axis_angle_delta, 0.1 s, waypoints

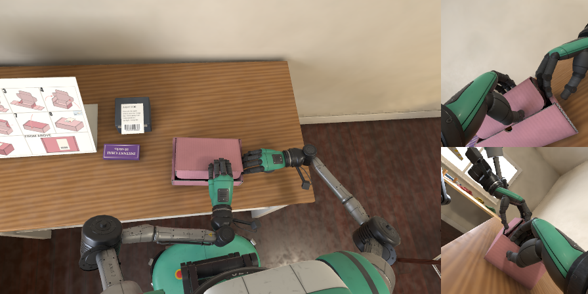R 407 -139 73, 3 73 -68, -1 68 73, 22, tips 15 29 124, 21 66 126, 4 65 125, -12 65 121, -28 67 109. L 408 -52 115, 68 -11 -73, -72 11 -69, 51, tips 14 -15 124, 21 -81 126, 4 -80 125, -12 -79 122, -28 -77 109. Base. Camera 187 126 1105, 29 -18 -94, -18 -98 13

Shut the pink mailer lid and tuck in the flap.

right position: -0.4 0.1 -2.0; rotation: -0.90 0.44 0.01 2.5; gripper: 0.6; thumb: 0.0 0.0 0.0; index: -0.1 -2.0 -0.6; middle: 0.0 -0.7 -0.1; ring: 0.0 0.0 0.0; little: 0.0 0.0 0.0
left position: -1.6 1.1 -1.2; rotation: 0.16 0.99 -0.01 11.1; gripper: 3.5; thumb: 0.1 -0.3 0.0; index: 0.0 0.0 0.0; middle: 0.0 0.1 0.1; ring: 0.0 0.1 0.0; little: 0.0 0.0 0.0
base: 0.1 0.0 0.0
